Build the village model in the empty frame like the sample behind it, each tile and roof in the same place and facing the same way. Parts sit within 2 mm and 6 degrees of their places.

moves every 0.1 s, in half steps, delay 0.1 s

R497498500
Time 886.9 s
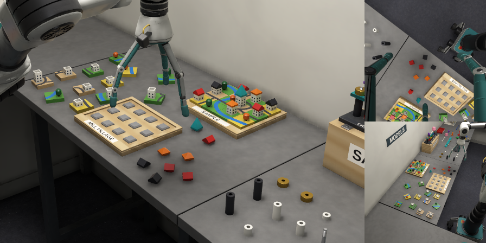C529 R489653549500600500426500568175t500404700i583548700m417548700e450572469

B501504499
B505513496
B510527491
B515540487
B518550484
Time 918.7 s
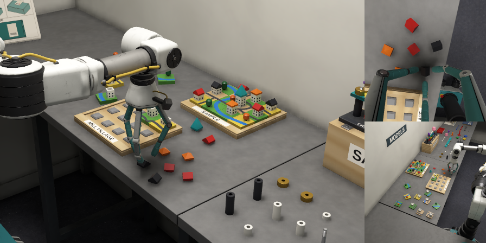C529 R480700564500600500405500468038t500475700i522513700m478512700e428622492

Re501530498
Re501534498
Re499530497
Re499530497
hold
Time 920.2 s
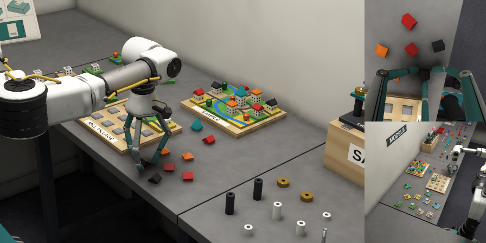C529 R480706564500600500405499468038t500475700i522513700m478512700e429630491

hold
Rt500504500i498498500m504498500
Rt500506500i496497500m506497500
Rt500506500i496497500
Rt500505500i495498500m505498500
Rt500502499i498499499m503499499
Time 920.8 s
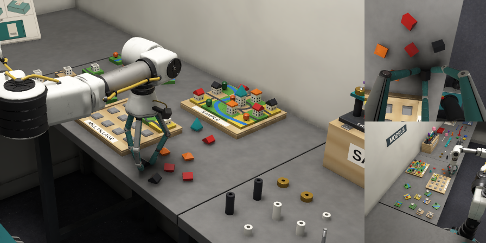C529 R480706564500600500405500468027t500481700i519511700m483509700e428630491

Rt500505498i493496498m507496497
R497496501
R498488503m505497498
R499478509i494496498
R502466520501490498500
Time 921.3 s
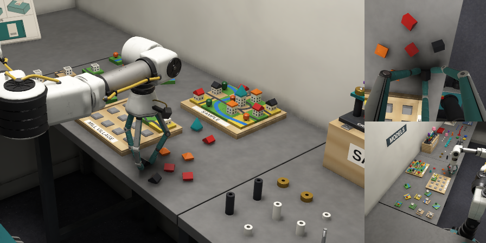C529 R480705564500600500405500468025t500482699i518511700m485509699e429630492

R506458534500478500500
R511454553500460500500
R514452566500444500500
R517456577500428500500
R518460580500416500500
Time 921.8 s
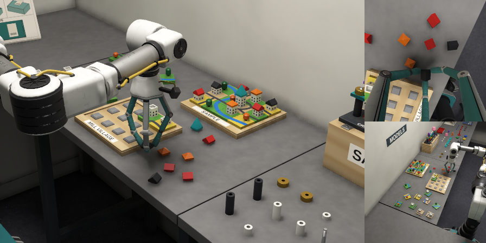C529 R483696575500600500419500441025t500482699i518511699m485509699e438630499

R517466585500408500500
R517472585501406498500
R517476585501406498500
R517480585501406498500i494495498
R518486587500414500500e553496567
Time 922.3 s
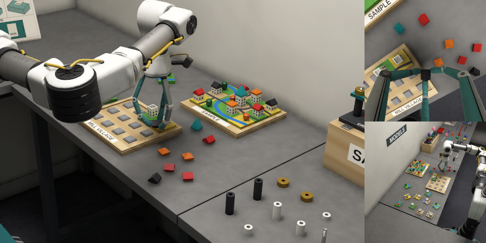C529 R488691593500600500476500403025t500481699i518510699m485509699e452630513

R518494587500426500500
R516502579501442498500
R512512565501458498500
R507520544501476498500
R504522525
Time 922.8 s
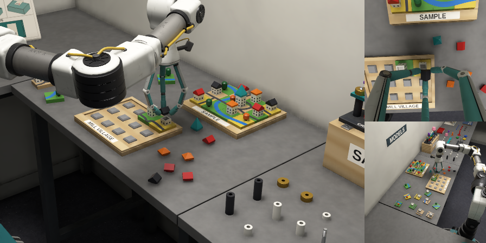C529 R491692609500600500517500402025t500481699i518510699m485509699e461630526

hold
R498506503
hold
Ri494495498m504498499
hold
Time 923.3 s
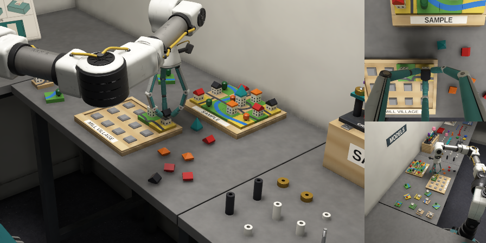C529 R492694610500600500519500402025t500481699i518510699m485509699e462631527

hold
R496500500
R496504500
R497508498
R497508498
R497508501
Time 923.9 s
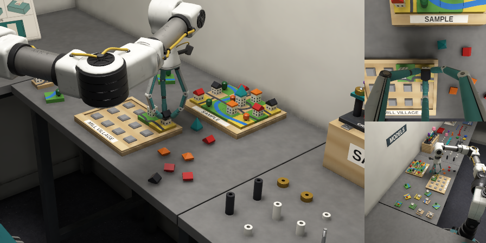C529 R492696610500600500518500402025t500481699i518510699m485509699e462631527

R497506501
R497506501
R497506501
hold
hold
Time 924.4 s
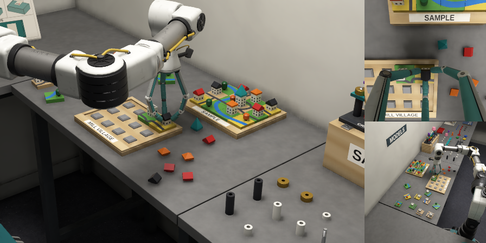C529 R492698610500600500518500402025t500481699i518510699m485509699e462631527

hold
Rt500502500i497498499m502499500
R497496501t500499500i500500501m500499500
Ri501500500m499500500
R497492501t500498500i501501500m498501500
R496480500t500498500i502501500m498502500
R492466505t500497500i503501500m497502500
R477456526t500496500i503501500m496503500
R461454554i501501500m496502500
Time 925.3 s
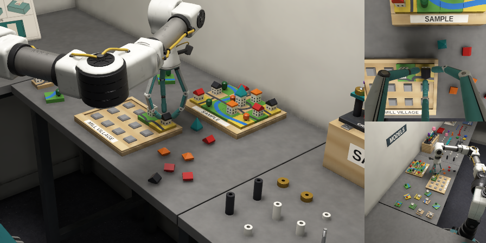C529 R491693611500600500518500402035t500477699i522512700m481511700e462631527

R441458584
R427464603499502502500
R418472614e536488596
R416480618500504500500e533486601
R416484618
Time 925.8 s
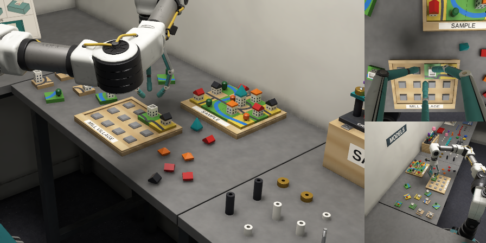C529 R477686632500600500517500402038t500475700i522513700m478513700e469628545

R414488617500504500500
R416490618
R416494618502504501500
R414496617
R414498617502504501500e498494622
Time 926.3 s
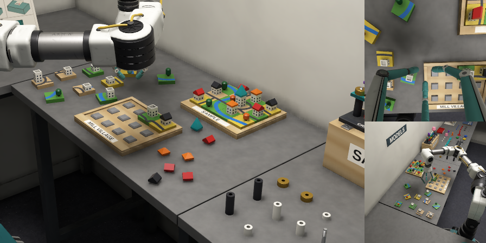C529 R459685658500600500515500401038t500475700i522513700m478513700e473627572

R414502617
R416504618500504500500
R415510615
R417512616501504498500
R417518616
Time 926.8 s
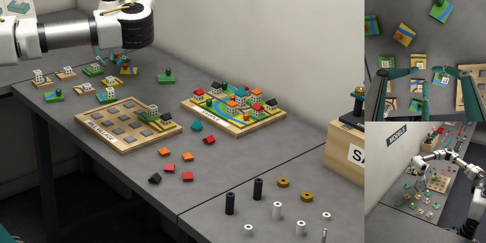C529 R442687683500600499512499401038t500475700i522513700m478513700e469626600

R419524613
R425532602503502499500
R437538586
R456540558
R472538535
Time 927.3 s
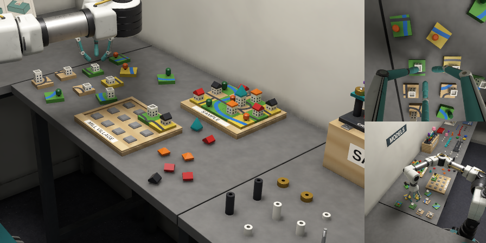C529 R427694704500600500511500401038t500475700i522513700m478513700e460629622

R486526515
hold
hold
R498498499500500500500
R498498499
R498500499
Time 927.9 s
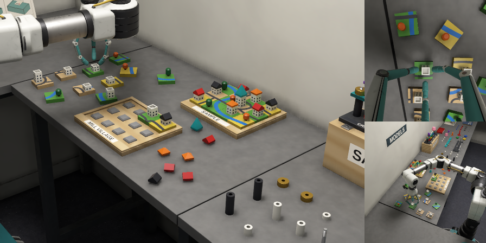C529 R426697706500600500511500401038t500475700i522513700m478513700e459631624

R500512500
R503524502
R503526502
R501520503500502500500
R497510501
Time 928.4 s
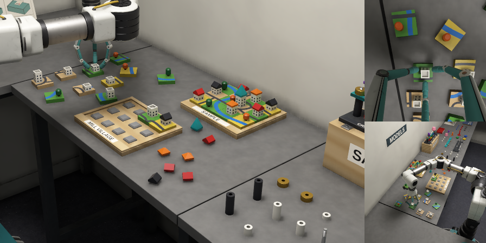C529 R427702706500600500511500401038t500475700i522513700m478513700e459633623

hold
hold
hold
Rt500503500i497498500m503498500
Rt500508500i495497500m508496500
Rt500505500i495497500m505497500
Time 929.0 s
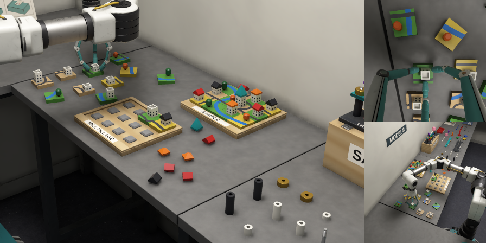C529 R427702706500600500510500400031t500479700i519511700m481511700e459633623

Rt500505500i495497500m505497500
Rt500501500i499499500m501499500
Rt500505499i494497498m506497498
R498496499t500507497i491495496m509495496
R500484496m508495497
R504472486t500507498i491494497m508495498
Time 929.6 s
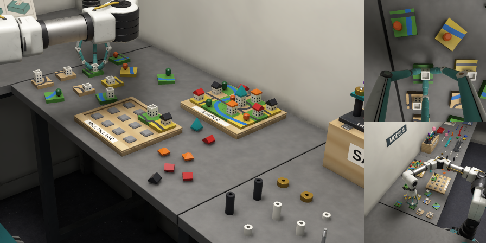C529 R427702706500600500510500400021t500483699i516510699m487508699e459633623

R513458466t500505499i494495498m505497499
R525452445
R539450419500498500500
R548454400
R554460390498496499500
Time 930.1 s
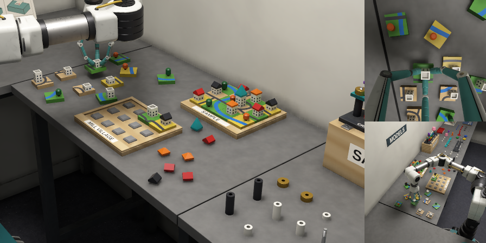C529 R432694696500600501510501401021t500483699i516510699m486508699e466629611

R556466387e539484384
R555470384e533486378
R556474382497498501500
R556478382497496501500
R555482384
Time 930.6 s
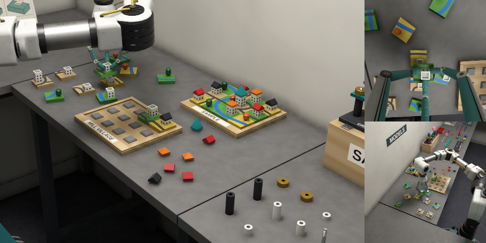C529 R443688673500600500512500401021t500483699i516510699m486508699e472626590

R555486384499496502500i495494498
R556488382
R558490383498496499500
R558492383
R556494382498496499500
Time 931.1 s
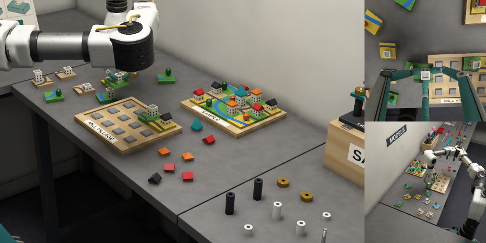C529 R457685645500600500515500401021t500483699i516509699m487508699e472628557

R556498382e466502368
R556500382
R556504382498498499500
R555510384
R554518386498496499500
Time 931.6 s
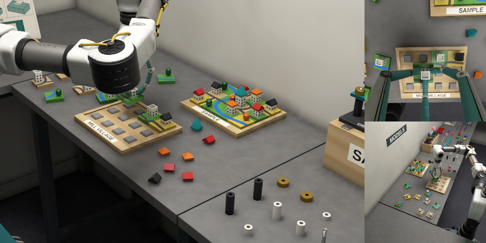C529 R470685620500600500517500401021t500483699i516509699m487508699e463629530

R550526397
R542532413
R529534440
R516534465
R505522484
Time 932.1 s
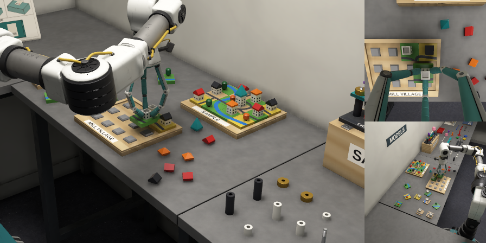C529 R480692600500600500518500402021t500483699i516509699m487508699e455631516

hold
hold
hold
R497498501
Ri494496498
R499502502501500503500
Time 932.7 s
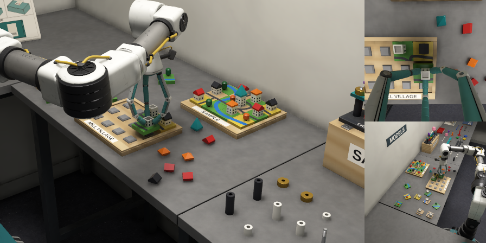C529 R480694599500600499518499402021t500483699i516509699m487508699e454631515

R500506504500502504500
R500510504500502504500
R500510504
R498510503
R499510502500500500500
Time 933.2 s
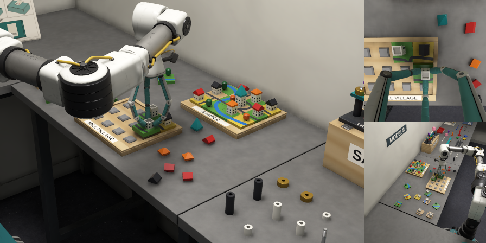C529 R481697600498600499518500402021t500483699i516509699m487508699e455631516

R499510502
R500510500
hold
R498502499
hold
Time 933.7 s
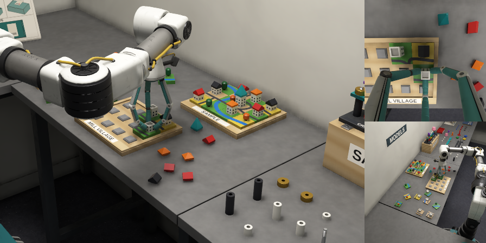C529 R481699600497600499518500402023t500482699i517510699m486508699e455632516

hold
Rt500503499i497497499m502499499
R497496501t500501500i499500500m501500500
Rt500499500i501500500m499500500
R497492501t500498500i501501500m499501500
R497480501t500498500i502501500m498501500
R496466507t500497500i502501500m497502500
R489456531500498500500t500497500i503502500m495503500
R479454562501496498500t500497500i502501500
R472458595499494497500m497502500e547490574
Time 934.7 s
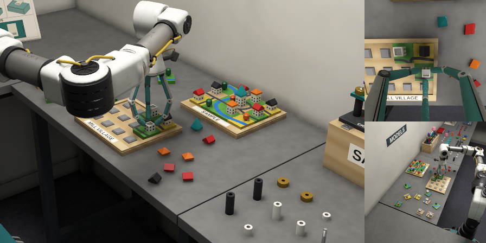C529 R480694602497600499518500402032t500478699i520512700m482511699e458631520

R466462617500492496500e553488594
R461470628499488497500e554486609
R460476634501486498500e549488617
R459482636501486498500
R459486636501486498500
